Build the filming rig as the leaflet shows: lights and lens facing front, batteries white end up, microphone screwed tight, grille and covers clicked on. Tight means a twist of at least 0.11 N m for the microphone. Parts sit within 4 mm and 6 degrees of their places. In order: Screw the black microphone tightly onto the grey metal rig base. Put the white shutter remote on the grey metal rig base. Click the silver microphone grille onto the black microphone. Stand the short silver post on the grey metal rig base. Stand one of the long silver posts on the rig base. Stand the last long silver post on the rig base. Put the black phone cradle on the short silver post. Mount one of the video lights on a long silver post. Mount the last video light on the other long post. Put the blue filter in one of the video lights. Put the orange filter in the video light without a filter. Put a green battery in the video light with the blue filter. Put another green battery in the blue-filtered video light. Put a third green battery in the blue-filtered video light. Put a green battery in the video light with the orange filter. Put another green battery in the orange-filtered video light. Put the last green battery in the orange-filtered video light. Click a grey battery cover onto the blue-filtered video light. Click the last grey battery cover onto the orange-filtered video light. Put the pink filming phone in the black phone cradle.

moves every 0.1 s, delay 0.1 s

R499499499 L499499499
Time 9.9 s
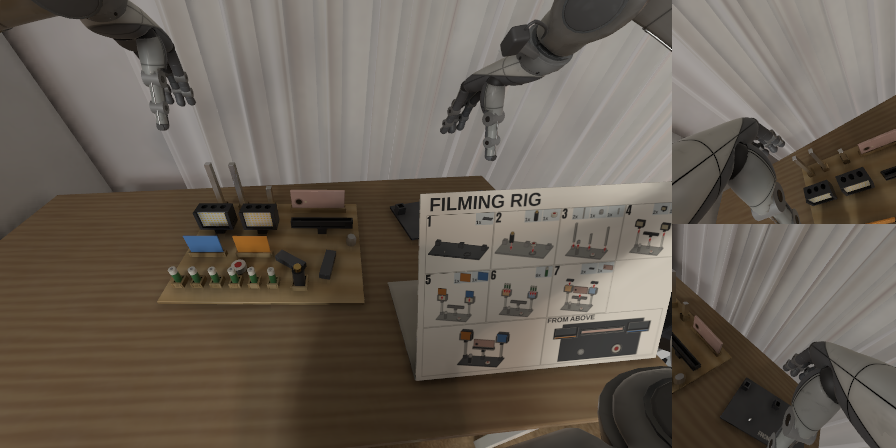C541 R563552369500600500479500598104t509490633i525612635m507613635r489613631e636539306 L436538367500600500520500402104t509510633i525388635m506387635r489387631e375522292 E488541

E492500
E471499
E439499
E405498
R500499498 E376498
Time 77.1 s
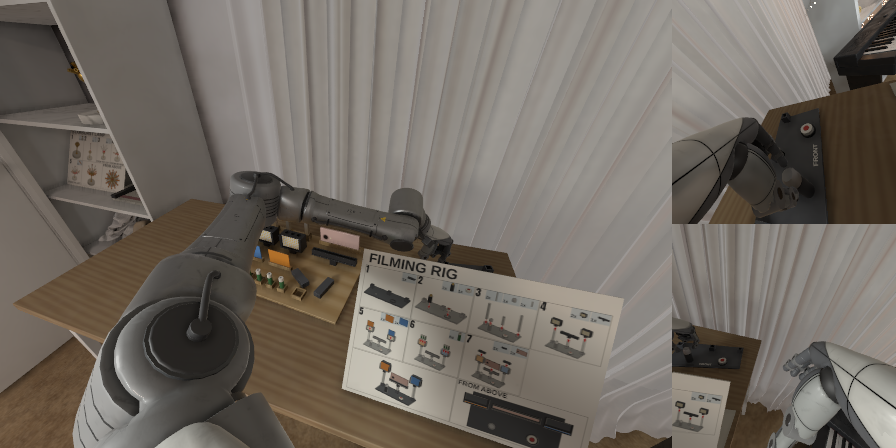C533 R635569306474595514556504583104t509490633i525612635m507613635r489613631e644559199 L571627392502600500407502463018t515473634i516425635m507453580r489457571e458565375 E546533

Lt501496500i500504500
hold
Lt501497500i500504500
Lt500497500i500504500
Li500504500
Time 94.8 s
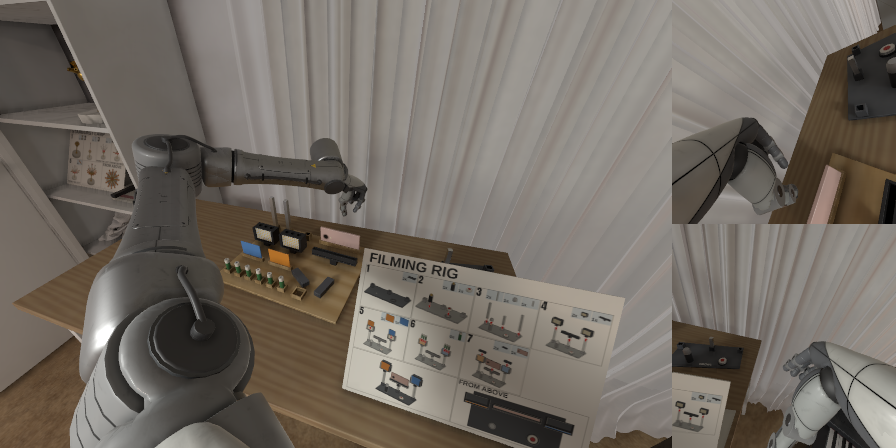C533 R635568306474595514556504583104t509490633i525612635m507613635r489613631e644559199 L509607438487598514423499436013t515470634i516428635m507453580r489456571e422542363 E546533

L447493518502483502500
L447492519502484502500
L447492519502485502500
L447492518501485502500
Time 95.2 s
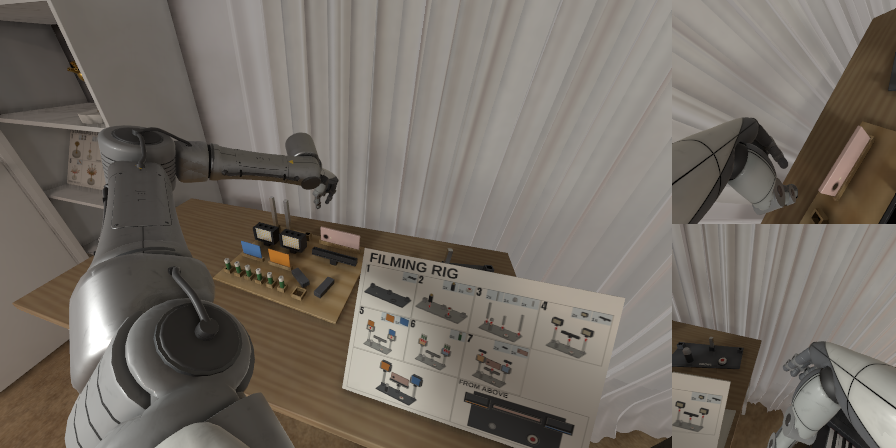C533 R635569306474595514556504583104t509490633i525612635m507613635r489613631e644559199 L489605446482598513438499421013t515470634i516428635m507453580r489456571e417539359 E546533

L447492518501486501500
L450494517502488501500
L456495515502491501500
L468499510501494501500
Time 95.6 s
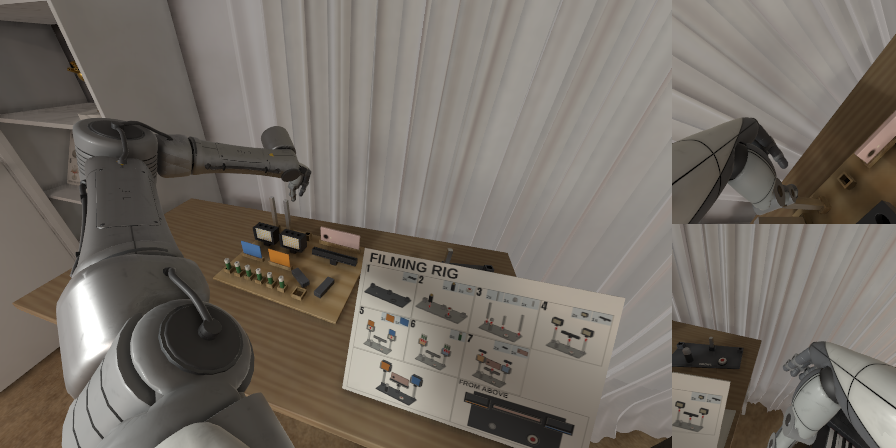C533 R635568306474595514556504583104t509490633i525612635m507613635r489613631e645559199 L465602455479597510456500410013t515470634i516428635m507453580r489456571e412535354 E546533

L481502505501496501500
L492503501
hold
hold
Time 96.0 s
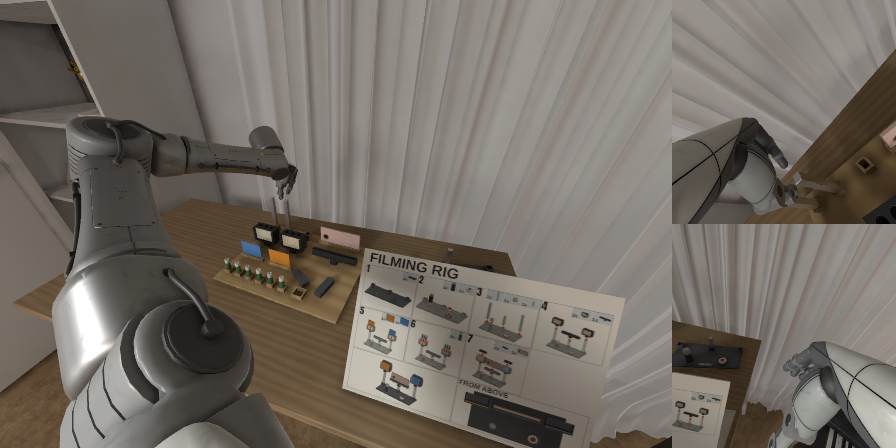C533 R635569306474595514556504583104t509490633i525612635m507613635r489613631e645559199 L458603458477597510461500408013t515470634i516428635m507453580r489456571e411535354 E546533

hold
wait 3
L501499498
hold
hold
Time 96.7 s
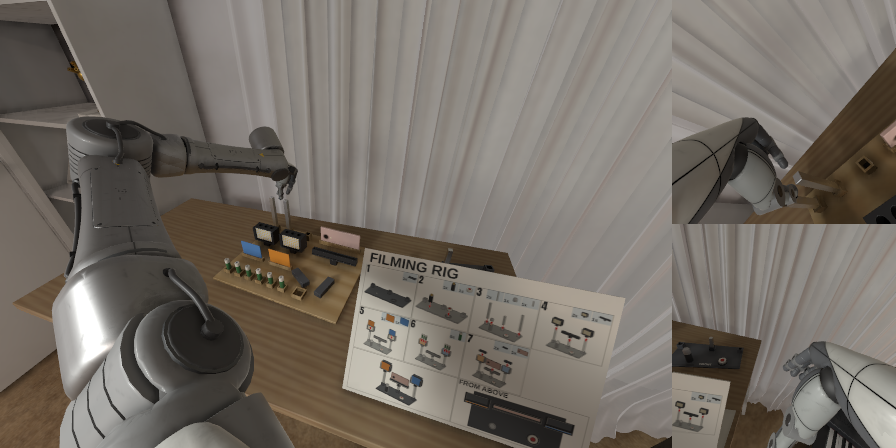C533 R635569306474595514556504583104t509490633i525612635m507613635r489613631e645559199 L458603458477597510461500408013t515470634i516428635m507453580r489456571e411535354 E546533

hold
L500509498
L500519498
L499522498
L499517498
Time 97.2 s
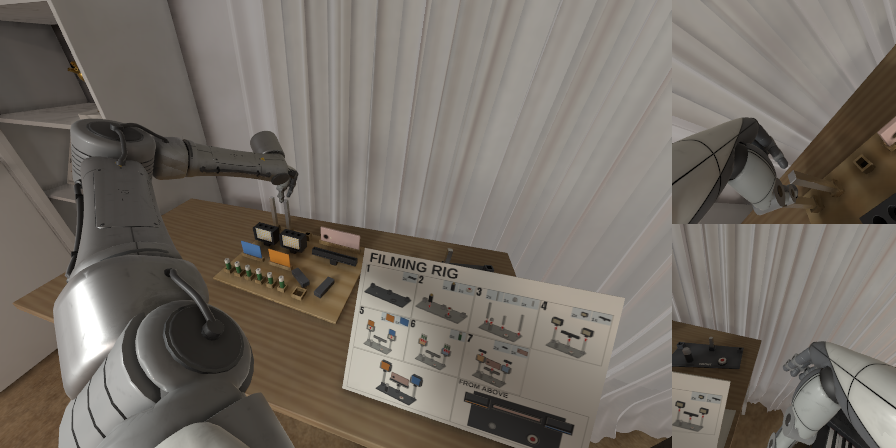C533 R635569306474595514556504583104t509490633i525612635m507613635r489613631e644559199 L458608458477597510461500408013t515470634i516428635m507453580r489456571e412537355 E546533

L499509498e508506508
L500503498e507505507
hold
hold
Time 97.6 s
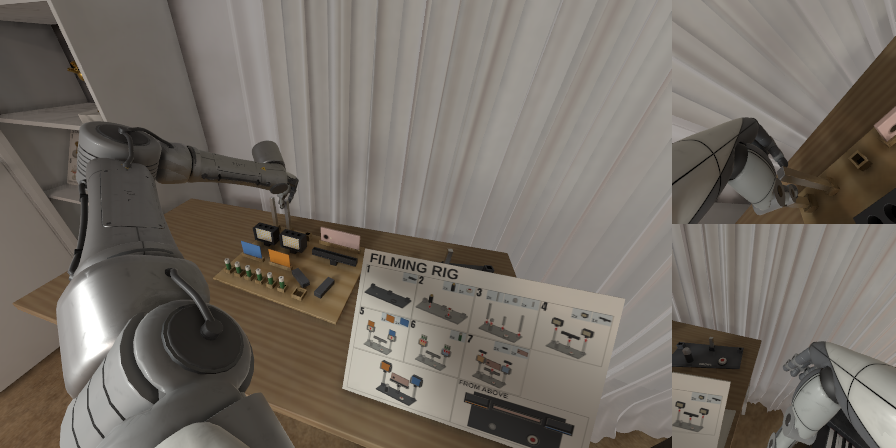C533 R635569306474595514556504583104t509490633i525612635m507613635r489613631e644559199 L458612458477597510461500408013t515470634i516428635m507453580r489456571e412538356 E546533

Lt500499500i500502500
Lt500496500i500505500
Li500505500
Lt500496500i500506500
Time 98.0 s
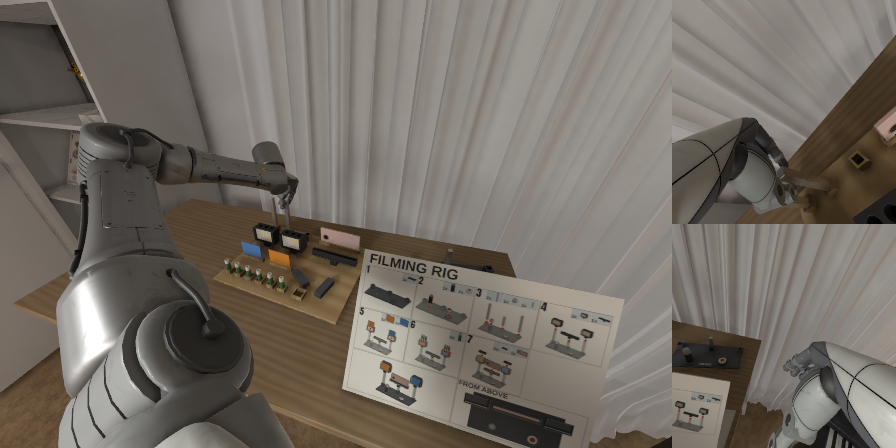C533 R635569306474595514556504583104t509490633i525612635m507613635r489613631e645559199 L458612458477597510461500408008t516467634i516432636m507453580r489456571e412538355 E546533

Lt501497500i501505500
Lt501497500i501506500
Lt501497500i501506500
Lt500501500i500502499
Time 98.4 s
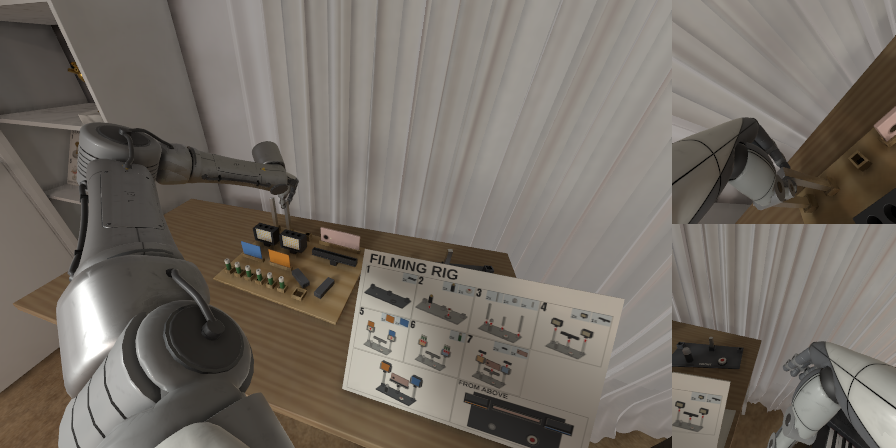C533 R635569306474595514556504583104t509490633i525612635m507613635r489613631e644559199 L458612458477597510461500408003t516465634i517437636m507453580r489456571e412538355 E546533

Lt500493498i501508497m500500499r500500499
Lt501484495i502514494m500500496r500500497
Lt502479493i503518493
Lt502480493m500500497r500500497
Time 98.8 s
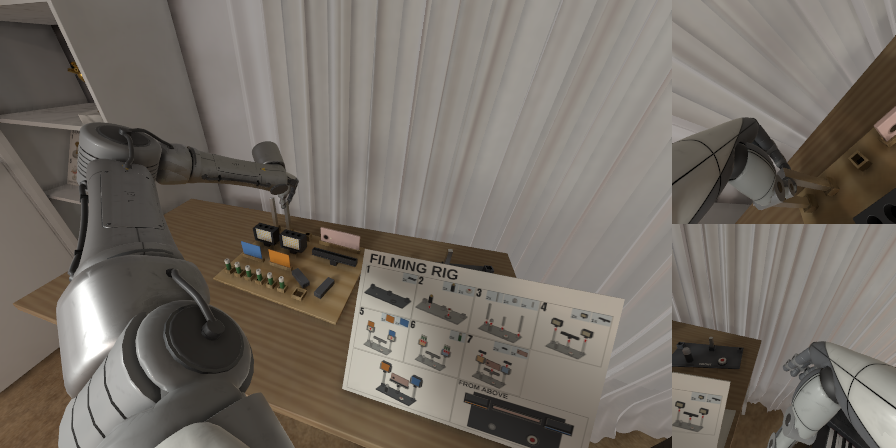C533 R635569306474595514556504583104t509490633i525612635m507613635r489613631e645559199 L458612458477597510461500408002t516464634i517439635m507453578r489456569e412538355 E546533

Lt502480493i503518493m500500497r500500497
Lt501481493m500500497r500500497
Lt501481493m500500497r500499497
Lt501481493m500500497r500499497
